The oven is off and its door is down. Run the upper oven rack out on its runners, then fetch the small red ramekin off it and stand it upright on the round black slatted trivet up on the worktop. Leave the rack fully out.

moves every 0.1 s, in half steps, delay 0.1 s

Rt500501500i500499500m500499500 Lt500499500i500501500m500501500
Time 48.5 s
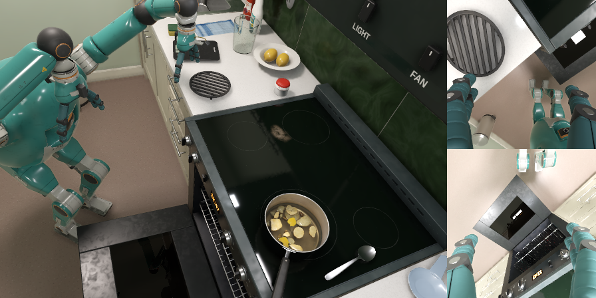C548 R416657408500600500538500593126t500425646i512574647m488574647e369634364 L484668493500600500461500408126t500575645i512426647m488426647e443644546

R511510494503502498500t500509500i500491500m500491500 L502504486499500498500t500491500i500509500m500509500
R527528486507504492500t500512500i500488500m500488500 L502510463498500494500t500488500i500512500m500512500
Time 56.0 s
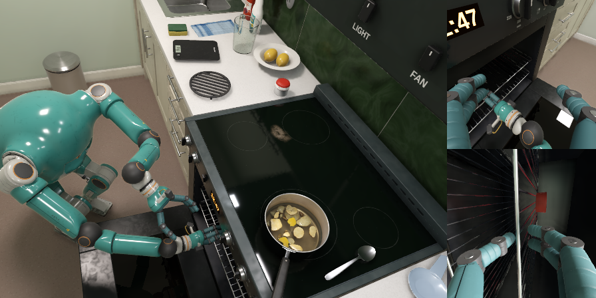C548 R529800395589522540520402509018t500482645i512517647m488517647e403781381 L491737375571557458449500414104t500561646i512440647m488440647e449740464

hold
hold
R500502500t500505500i500495500m500495500
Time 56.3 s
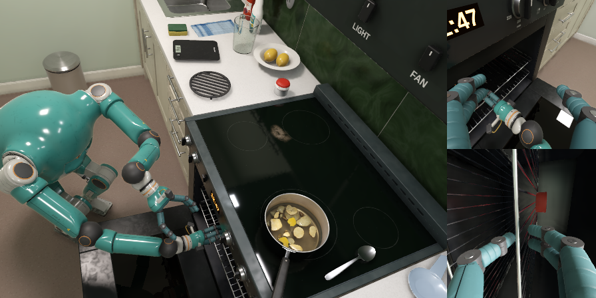C548 R529800395589522540520402509018t500482645i512517647m488517647e403781381 L491737375571557458449500414104t500561646i512440647m488440647e449740464

hold
Ri500495500m500495500
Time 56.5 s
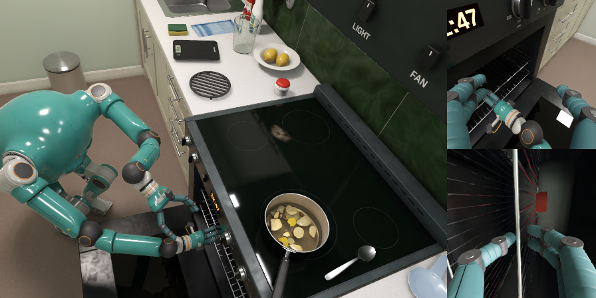C548 R529800395589522540520402509012t500485645i512514647m488514647e403781381 L491737375571557458449500414104t500561646i512440647m488440647e449740464

Rt500505500i500495500m500495500
Rt500505500i500495500m500495500
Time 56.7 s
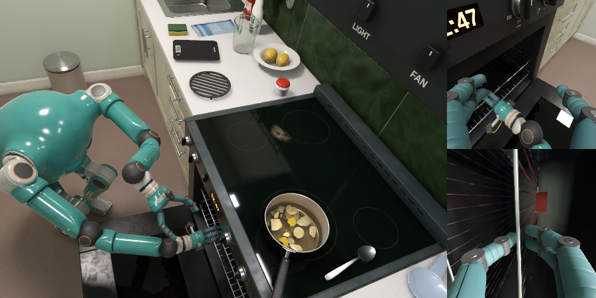C548 R529800395589522540520402509008t500487645i512512647m488512647e403781381 L491737375571557458449500414104t500561646i512440647m488440647e449740464

Ri500495500m500495500
Rt500499500i500495500m500495500
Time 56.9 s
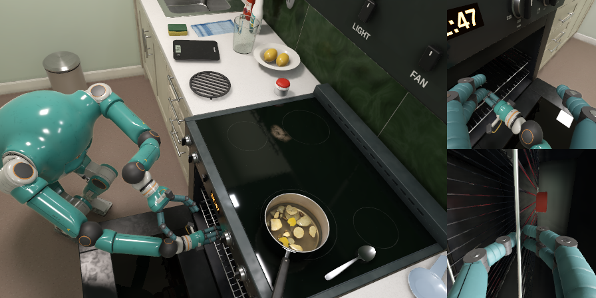C548 R529800395589522540520402509004t500488646i512510647m488509647e403781381 L491737374571557458449500414104t500561646i512440647m488440647e449740464

Rt500507497i500495498m500495498
Rt500520490i500486493m500486493
Rt500531481i500477487m500478487
R493500498t500532479i500475486m500476486
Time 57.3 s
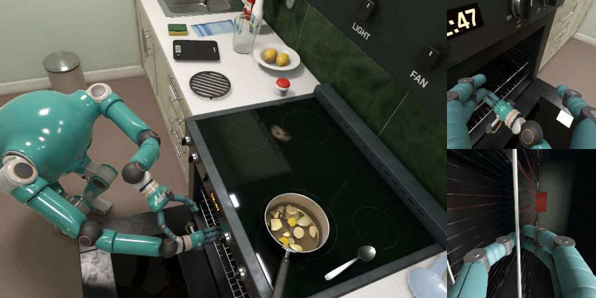C548 R529800395589522540520402509001t500490645i512508647m488508646e403781381 L491737374571557458449500414104t500561646i512440647m488440647e449740464

R482500494t500532479i500475486m500475486
R471500489
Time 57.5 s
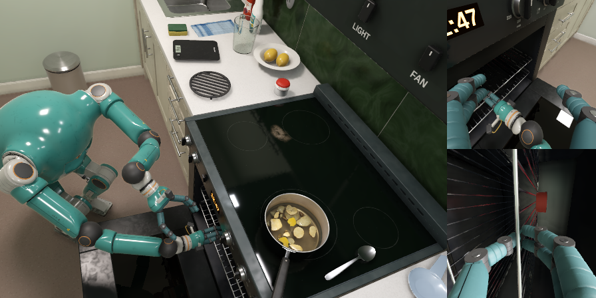C548 R528800395589522540520402509000t500490645i512508646m488507646e401783380 L491737374571557458449500414104t500561646i512440647m488440647e449740464

R461500485
R450500481
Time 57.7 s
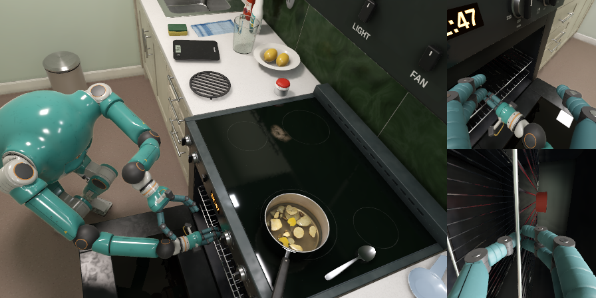C548 R524800394589522540520402509000t500490645i512508646m488507646e396786376 L491737374571557458449500414104t500561646i512440647m488440647e449740464

R442500477
R434500473
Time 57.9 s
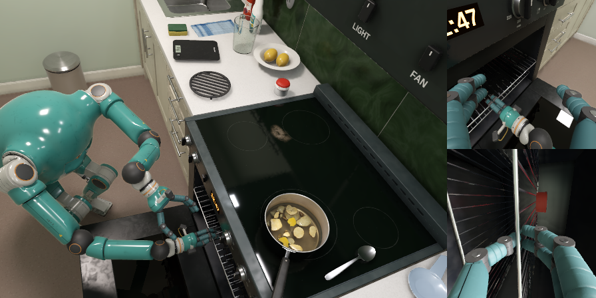C548 R518800391589522539520402509000t500490645i512508646m488507646e390789372 L491737375571557458449500414104t500561646i512440647m488440647e449740464

R424502471501498502500
R420502469
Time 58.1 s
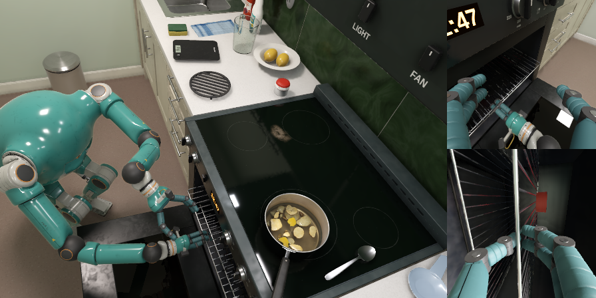C548 R510800388589522540520402509000t500490645i512508646m488507646e382791367 L491737375571557458449500414104t500561646i512440647m488440647e449740464

R419502467
R420502469
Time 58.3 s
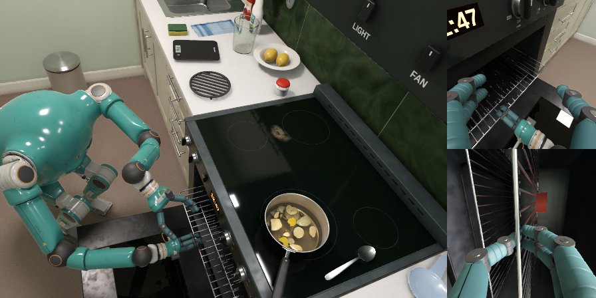C548 R501800385589522540520402509000t500490645i512508646m488507646e373793362 L491737375571557458449500414104t500561646i512440647m488440647e449740464

R419502467500500500500
R419502467
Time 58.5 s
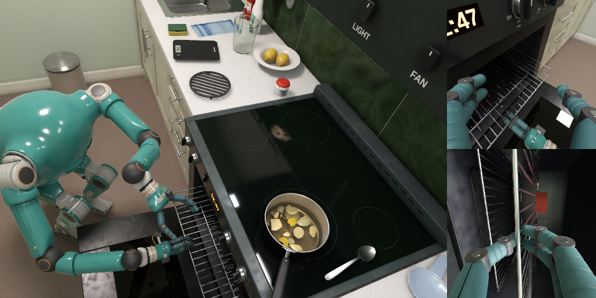C548 R492800381589522540520402509000t500490645i512508646m488507646e364794359 L491737375571557458449500414104t500561646i512440647m488440647e449740464

R421502467501500502500
R428502470
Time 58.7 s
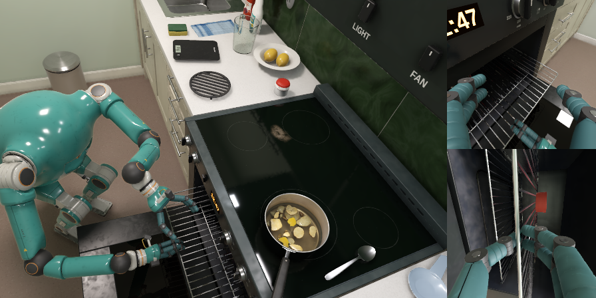C548 R483800378589522540520402509000t500490645i512508646m488507646e355794356 L491737375571557458449500414104t500561646i512440647m488440647e449740464

R438502472
R446502476
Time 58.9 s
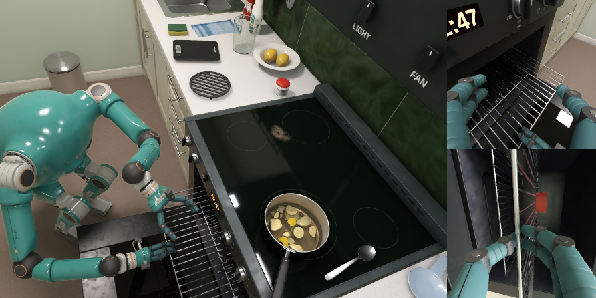C548 R475800375589522540520402509000t500490645i512508646m488507646e347794354 L491737375571557458449500414104t500561646i512440647m488440647e449740464

R456502479
R467502483
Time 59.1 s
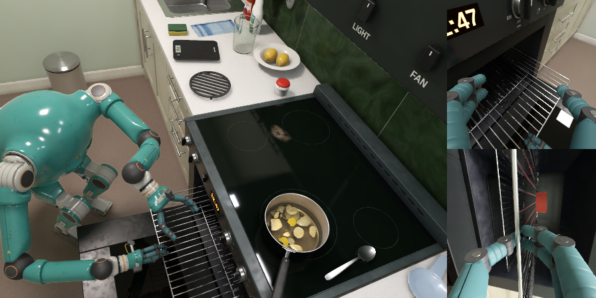C548 R469800373589522540520403509000t500490645i512508646m488507646e342794353 L491737375571557458449500414104t500561646i512440647m488440647e449740464

R477502487
R485502491
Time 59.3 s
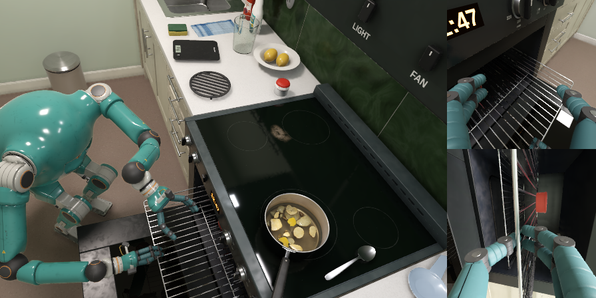C548 R466800372589522540520402509000t500490645i512508646m488507646e339793353 L491737375571557458449500414104t500561646i512440647m488440647e449740464

hold
hold
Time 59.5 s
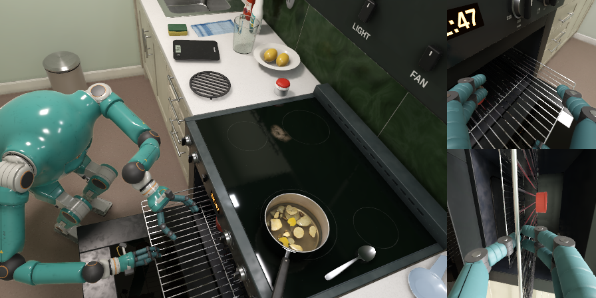C548 R464800371589522540520402509000t500490645i512508646m488507646e338793353 L491737375571557458449500414104t500561646i512440647m488440647e449740464

hold
R499502496
R495502494
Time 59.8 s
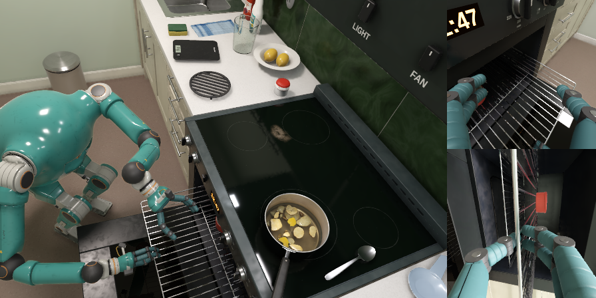C548 R464800371589522540520402509000t500490645i512508646m488507646e338793353 L491737375571557458449500414104t500561646i512440647m488440647e449740464

R492502493
R491502492
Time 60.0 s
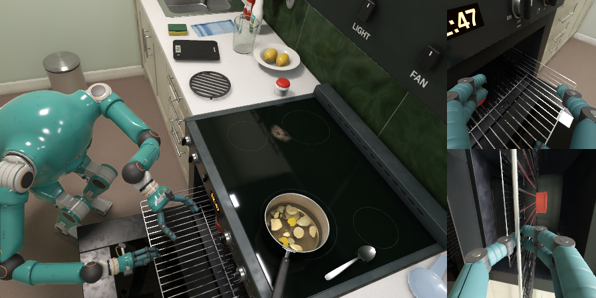C548 R463800371589522540520402509000t500490645i512508646m488507646e337793353 L491737375571557458449500414104t500561646i512440647m488440647e449740464

R488502491
R502500499500500500500
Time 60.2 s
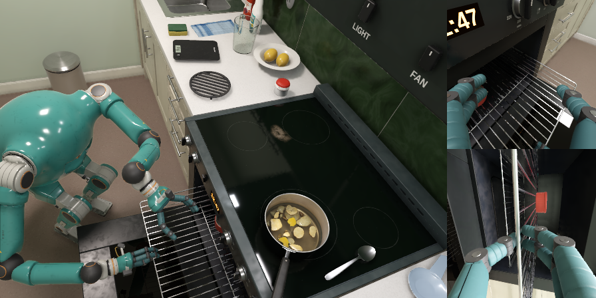C548 R463800371589522541520402509000t500491645i512508646m488508646e337793353 L491737375571557458449500414104t500561646i512440647m488440647e449740464

hold
hold
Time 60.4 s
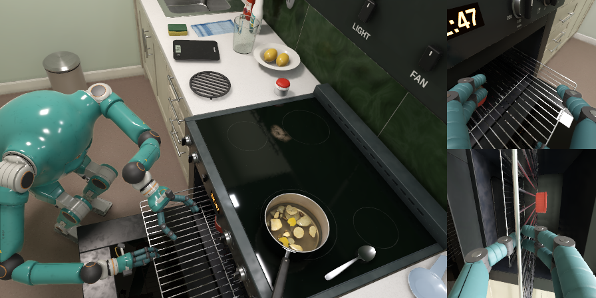C548 R463800371589522541520402509000t500490645i512508646m488508646e338794353 L491737375571557458449500414104t500561646i512440647m488440647e449740464

hold
R500500497
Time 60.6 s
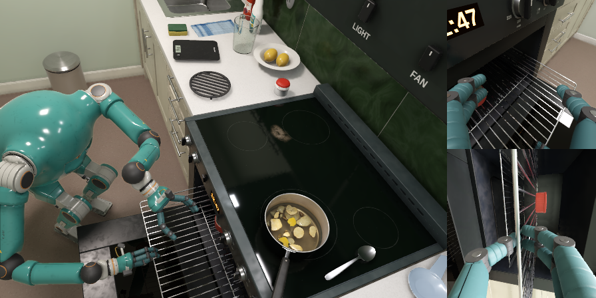C548 R463800371589522541520402509000t500491645i512508646m488508646e338794353 L491737375571557458449500414104t500561646i512440647m488440647e449740464

hold
R500502497501502502500t500522488i500483492m500483492 L501506504500498500500
R499502496t500505498i500496499m500496499 L502522516499494498500
R498502494t500499500i500501500m500501500 L505542529499488496500
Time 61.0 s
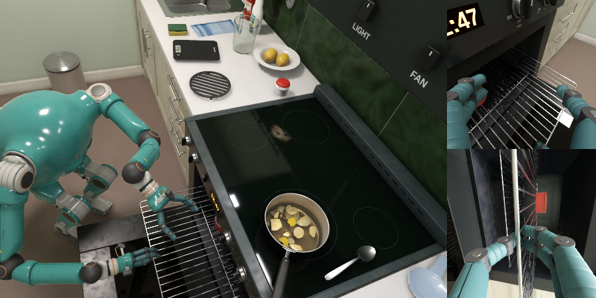C548 R463800371589522540520402509000t500490645i512508646m488508646e337794353 L491738375571557459451500413104t500561646i512440647m488440647e450742465

R496502495t500498500i500502500m500502500 L511558534499480493500
R494502495t500497499i500503499m500503499 L518566536498474494500
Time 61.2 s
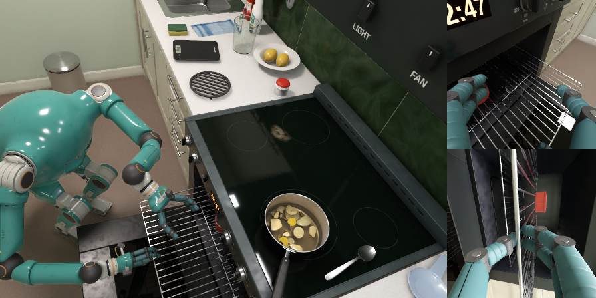C548 R463800370589522540520402509004t500489646i512510647m488510647e337793353 L492744379575555463456500410104t500561646i512440647m488440647e450747467

R492500496t500495499i500505499m500505499 L526574540497472492500e502544519
R489500496t500486500i500515499m500515499 L532576544498472491500e503542520
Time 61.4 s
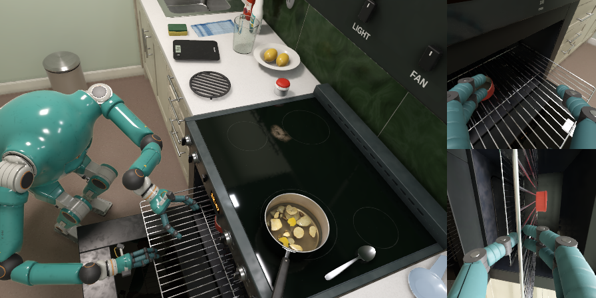C548 R462800370589522540520402509007t500487645i512511646m488512647e336793353 L494751384579553471465500406104t500561646i512440647m488440647e451752469

R481500492t500484501i500519500m500519500 L537574545498474491500e498548520
R470500488i500514501m500514501 L538570546498476494500e485562514
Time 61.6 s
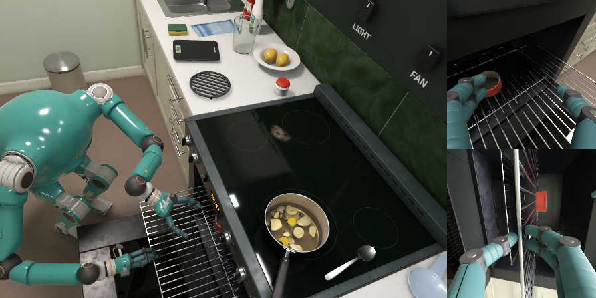C548 R461800369589522540520402509021t500480645i512518646m488518646e334793353 L498760389584550479476501403104t500561646i512440647m488440647e451758472

R459498486t500493500 L538564549498478494500e477570513
R448500482m500502500 L536560550499482496500e476568518
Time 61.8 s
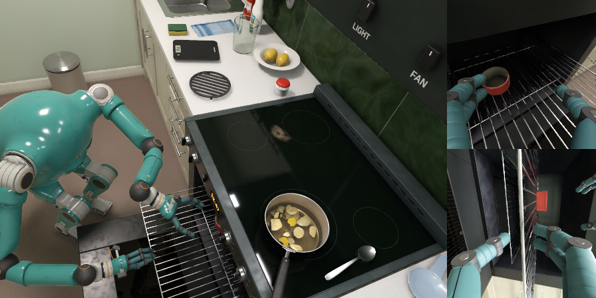C548 R457800368589522540520402509039t500472646i512528646m488528647e330793353 L503767394586548487485500401104t500561646i512440647m488440647e448765473

R439500477 L532550548499488496500
R434500473 L527540545499490496500
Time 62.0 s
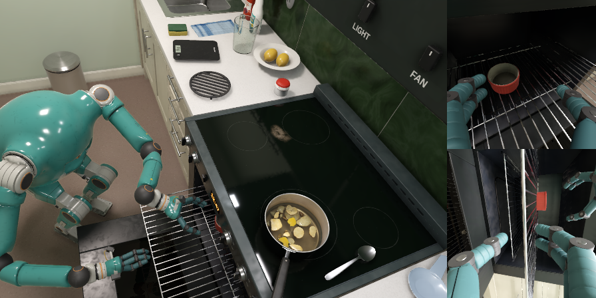C548 R450800366589522540520403509041t500470645i512529647m488529647e323792354 L507774400588547492491500400104t500561646i512440647m488440647e447771476

R438500475 L523530536
R446500479 L515520526500496500500e497520515
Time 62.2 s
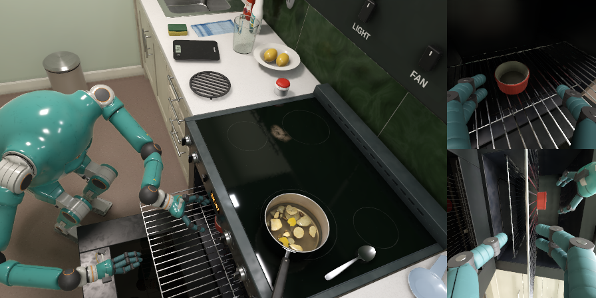C548 R443800363589522540520403509041t500470645i512529647m488529646e317791356 L510778405589546495494500400104t500561646i512440647m488440647e447774479

R456500486 L507508512
R469500489 L501504502
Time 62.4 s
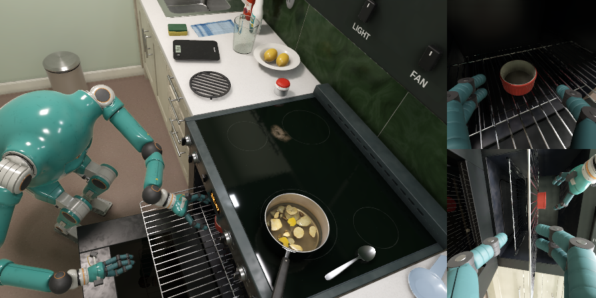C548 R437800361589522540520403509041t500470645i512529647m488529646e313791357 L511780408589546496495500400104t500561646i512440647m488440647e446776480

R485500494 L500500500
hold
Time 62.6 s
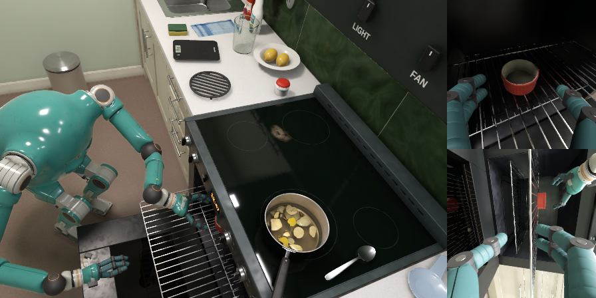C548 R434800360589522540520403509041t500470645i512529647m488529646e311791358 L511780408589546496495500400104t500561646i512440647m488440647e446776480

hold
L514514502
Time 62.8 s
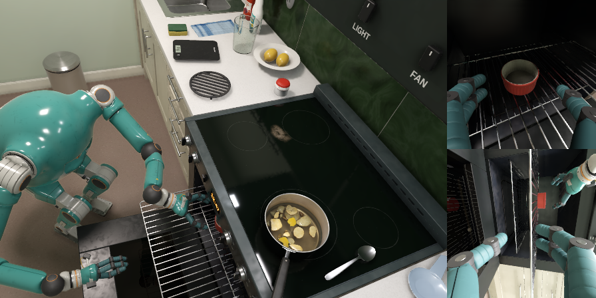C548 R434800360589522540520402509041t500470645i512529647m488529646e311791358 L511780408589546496495500400104t500561646i512440647m488440647e446776480

L530528502
L545536503
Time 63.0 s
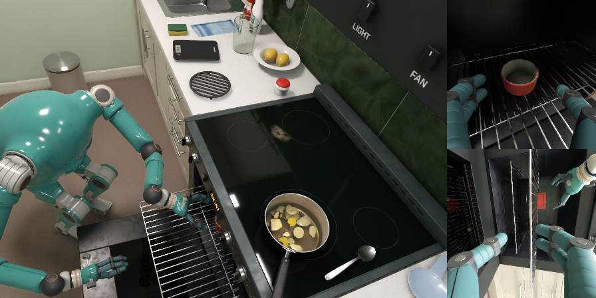C548 R434800360589522540520402509041t500470645i512529647m488529646e311791358 L513782408589546496495500400104t500561646i512440647m488440647e447776480

L552538502
L552536502
